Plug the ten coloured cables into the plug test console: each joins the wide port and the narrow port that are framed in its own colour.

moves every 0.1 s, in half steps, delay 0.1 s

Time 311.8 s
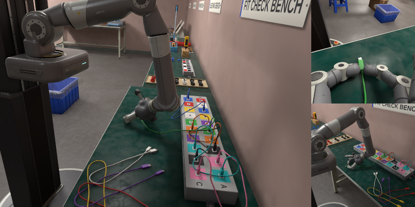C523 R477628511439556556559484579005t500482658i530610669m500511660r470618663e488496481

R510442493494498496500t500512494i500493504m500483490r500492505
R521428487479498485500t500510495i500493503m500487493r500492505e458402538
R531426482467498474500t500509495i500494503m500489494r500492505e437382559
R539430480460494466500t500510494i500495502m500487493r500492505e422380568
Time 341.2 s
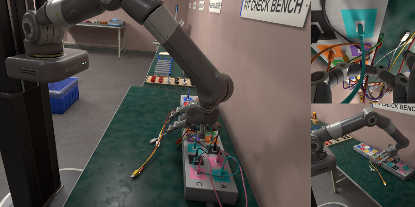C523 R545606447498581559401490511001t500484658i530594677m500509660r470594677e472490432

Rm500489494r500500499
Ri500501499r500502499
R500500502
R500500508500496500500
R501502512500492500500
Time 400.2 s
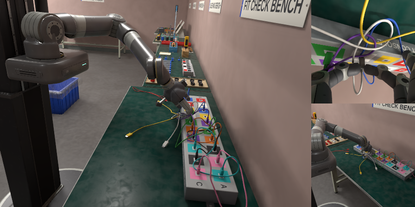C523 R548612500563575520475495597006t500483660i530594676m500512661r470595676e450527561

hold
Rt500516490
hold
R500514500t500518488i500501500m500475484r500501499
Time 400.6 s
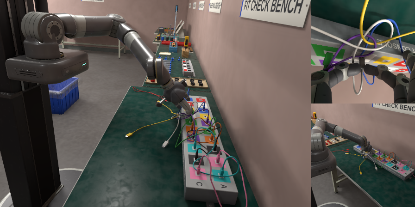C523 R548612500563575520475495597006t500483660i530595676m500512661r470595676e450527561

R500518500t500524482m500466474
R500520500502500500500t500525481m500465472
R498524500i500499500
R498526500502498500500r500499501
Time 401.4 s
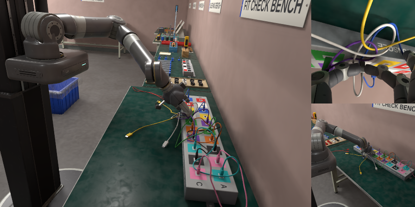C523 R548615500565573521475495597006t500483660i530596675m500512661r470595676e450529561

Re504510498
R500520504
R500508504
R500496504
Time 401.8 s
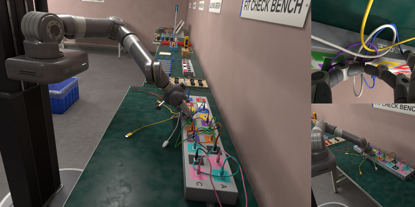C523 R548615500565573521475495597005t500483660i530595676m500512661r470594677e450530561

R500494504
hold
hold
R500498502t500524482i500501500m500465472r500501499
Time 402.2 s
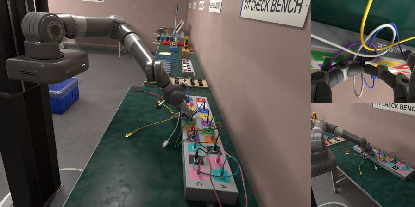C523 R548614500564574521474495597005t500483660i530595676m500512662r470594677e450528561

R500500502t500516489i500510496m500477482r500511495
R500502502t500501497i500520489m500497494r500523486
R496500500t500493499i500525484m500509498r500522486
R481482491500500500500t500492499i500519486m500511498r500519486e494492504
R461460482t500492499i500511491m500512500r500512491e488480509
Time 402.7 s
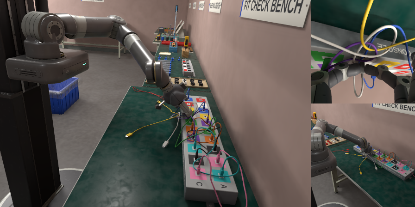C523 R547614500564574521474495596010t500481659i530617664m500514659r470615664e450528561

R441444475t500494499i500504496m500505501
R424438470t500499499i500505496r500503497e484456507
R414444462496492500500e490460505
R414452458488484501500m500499500e502460494
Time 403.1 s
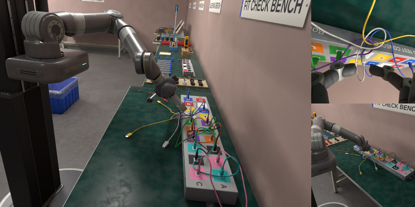C523 R533602494564574521474495596024t500475658i530623659m500522660r470624658e446519563

R428466458478468501500i500501499e517472487
R444482461468452502500e529486480
R458490464464444500500e538484470
R462494466464440500500e540478468
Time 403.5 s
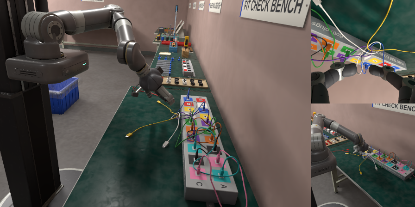C523 R519595486559577523453510587023t500476658i530625657m500522660r470624657e449516561

R462498468466440500500e538472466
R466500472468440500500e536468462
R468500472470438498500e536462460
R470500472472438497500e534464460
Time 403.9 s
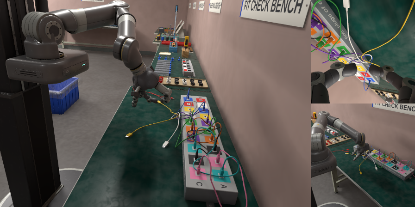C523 R509595479547584527417532546023t500476658i530625657m500522660r470624657e459507552

R473502473474438497500e530466460
R473504475476438497500e526464463
R475504475478436495500e526466461
R477504475478436495500e522466459
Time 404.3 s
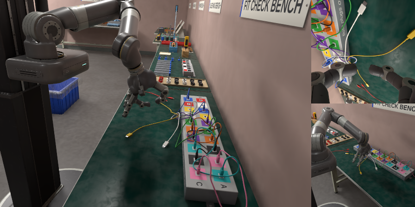C523 R503595473536588530408539495023t500476658i530625657m500522660r470624657e465500543

R479504475480436495500e520466459
R481504475482434495500e520468459
R483506475484434495500e520474455
R487506477488434495500
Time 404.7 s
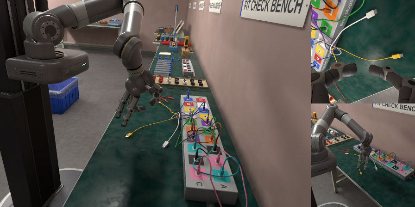C523 R498596468526591531422539451023t500476658i530625657m500522660r470624657e468494536

R487506477490434495500
R489508475490434495500
R491508474492434492500e514480459
R491506476494434492500e514482457
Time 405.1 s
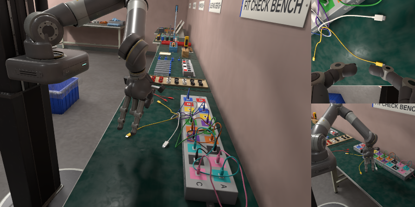C523 R495598463514593534460536416023t500476658i530625657m500522660r470624657e472487526

R491508474496434492500e514482455
R495508474498434492500e512482453
R495508476502432492500e512484453
R495508478504432492500e511486451
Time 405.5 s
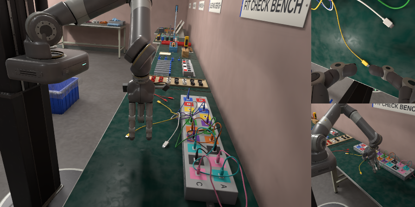C523 R493600457500594535516534408023t500476658i530625657m500522660r470624657e476482513

R497508476504434492500e510488453
R497508476506434492500e508488458
R497508476508434492500e510492453
R499510478510434491500e510494453
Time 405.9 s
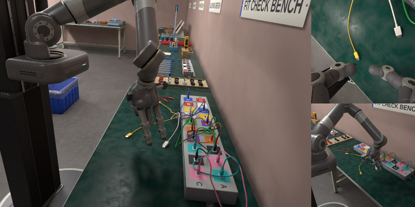C523 R492602452489593536558535426023t500476658i530625657m500522660r470624657e477480505

R501510478512436491500e507496452
R501510478514436491500e507498452
R503508478516436491500e507502452
R503510480518436491500e508504454
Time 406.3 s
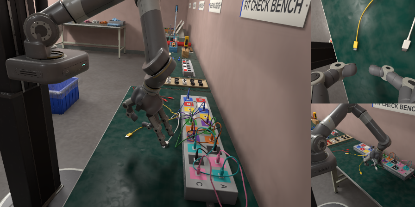C523 R491604447477591536588535468023t500476658i530625657m500522660r470624657e479479494

R505512482522436491500e507508452
R505512480522438491500e509512451
R507514482522442493500e510514455
R507516484522448493500e508516460
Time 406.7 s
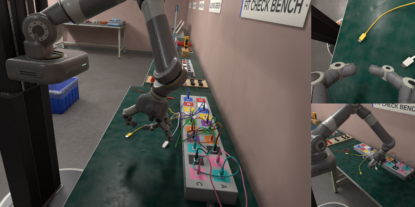C523 R492606443466587536594529520023t500476658i530625657m500522660r470624657e481480483

R507522486516464495500
R507524490510480497500
R504516496504490498500
hold
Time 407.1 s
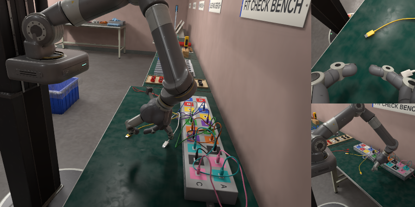C523 R494611439458584535584521550023t500476658i530625657m500522660r470624657e483485475

hold
R500500500
R502502500
R500510500
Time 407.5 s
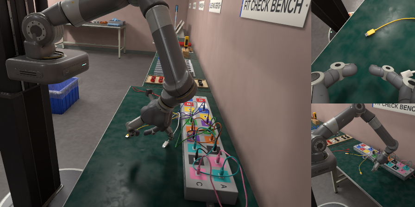C523 R494612439458584535583521551023t500476658i530625657m500522660r470624657e483485475

R500520500
R500528500
R500530500
R500526500
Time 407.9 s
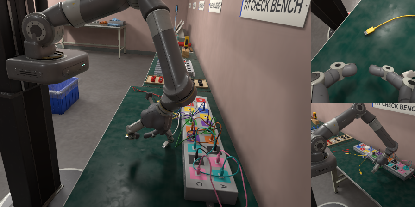C523 R494616439458584535584521551023t500476658i530625657m500522660r470624657e485488474

R498520500
R490512507
R481504513e499494514
R473500519500500498500r500498502e497488520
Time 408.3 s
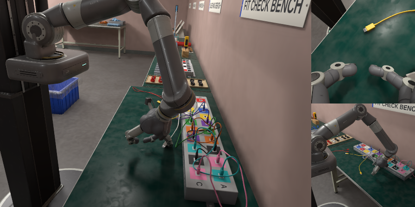C523 R492620440458584535584520551023t500476658i530625657m500522660r470625656e486490475

R465500524r500498502
R460498530
R456498536r500499502
R456500540r500501500
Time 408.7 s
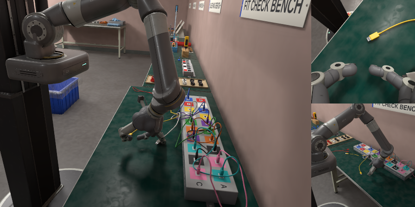C523 R486620445459584535584520551023t500476658i530625657m500522660r470624657e484487478

R460500542
R468500540e492484530
R476500535e495492528
R484500529r500502498
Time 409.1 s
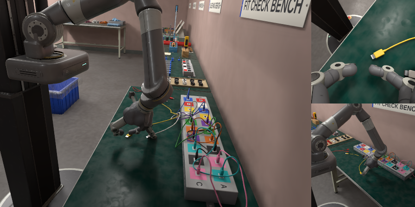C523 R477620454459584535584520551023t500476658i530625657m500522660r470624658e482482484

R489498521r500502499
R496490508r500504496
R502478498r500501499
R504458494
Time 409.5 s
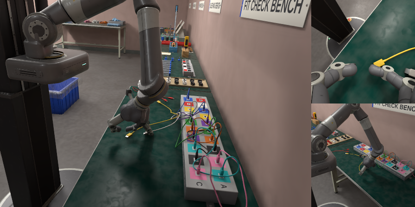C523 R474619459459584535584520551023t500476658i530625657m500522660r470626656e480479487

R502446496
R500462500r500499501
hold
hold
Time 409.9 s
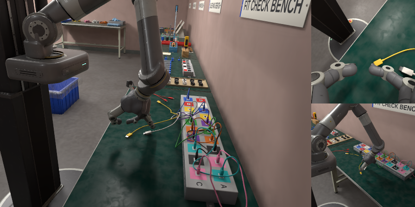C523 R475610458459585535584520551023t500476658i530625657m500522660r470625656e477473487

hold
hold
hold
R504476500e490488509
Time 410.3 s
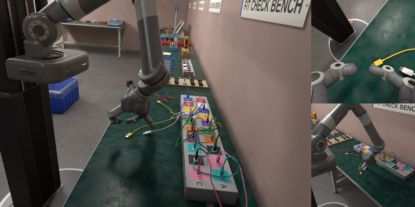C523 R475610458459584535584520551023t500476658i530625657m500522660r470625657e477473487

R512452499502496500500
R528452509506478502500
R547464516510458503500
R559486523514446505500
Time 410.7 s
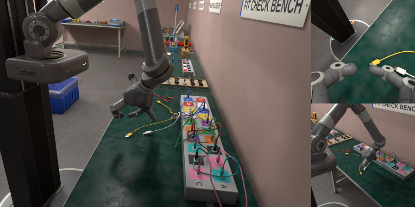C523 R479602459455583532577518561023t500476658i530625657m500522660r470625657e474469489

R564506527518442507500e530546508
R566522529522442509500e540564504
R566532529525444511500e542572496
R564538527527446511500e542580492
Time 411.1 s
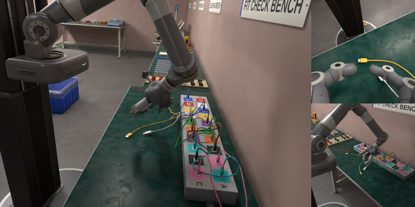C523 R491602464440577522547512587023t500476658i530625657m500522660r470625657e479477490

R560544527527448511500
R551550525527454513500
R543552522525460513500
R529550512516474507500
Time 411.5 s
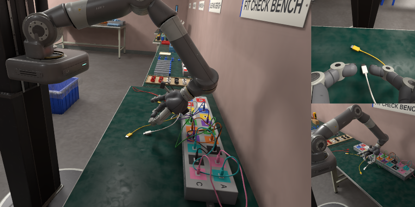C523 R504612470427567510508495600023t500476658i530625657m500522660r470625657e488497488

R516544507508486504500
R506526504504494502500
hold
hold
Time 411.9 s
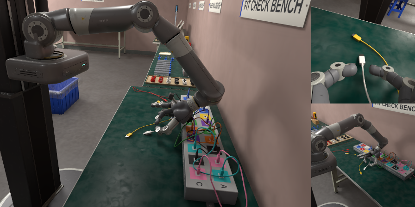C523 R509621472422563505495486599023t500476658i530625657m500522660r470625657e491511486

hold
hold
R488504501498500496500
R474510501498500494500
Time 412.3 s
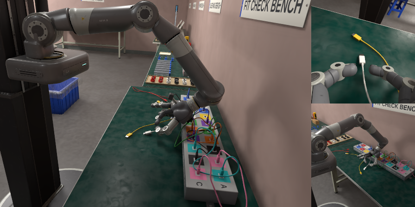C523 R509621472423563505495486599023t500476658i530625657m500522660r470625657e491510486

R470512504495498490500e491466526
R476514503493498486500
R484514503493498490500
R492516500496500494500
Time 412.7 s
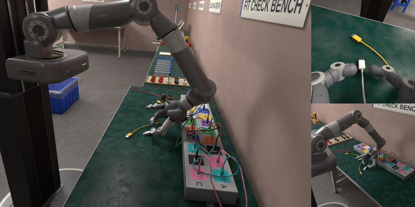C523 R503624472428569501493491599023t500476658i530625657m500522660r470625657e489503492

R498516498
R498512500
hold
R500502500
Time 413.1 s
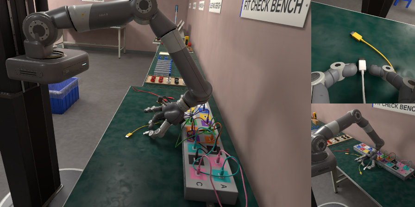C523 R502627472429571501493492599023t500476658i530625657m500522660r470625657e489503492

Rt500504500m500496500
Rt500505500m500495500
Rm500495500
Rt500504500m500495500
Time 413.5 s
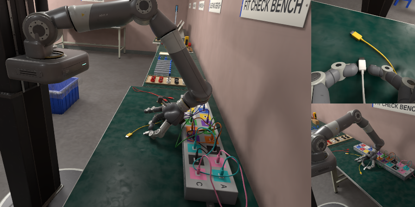C523 R502627472429571501493492599018t500478658i530625657m500519660r470625657e489504492

Rt500503500m500495500
Rt500503500m500495500
Rt500499499m500499499
Rt500501498i500496503m500496497r500497502
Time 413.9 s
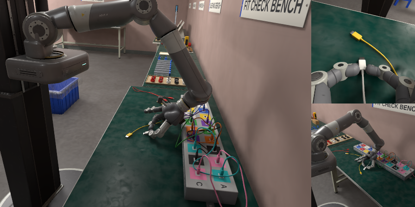C523 R502627472429571501493492599011t500481658i530625657m500515661r470625657e489504492

Rt500503498i500493506m500494496r500493506
Rt500504498i500493506m500494497r500493506
Ri500492506m500494497r500492506
Rt500505498i500492506m500493497r500492506
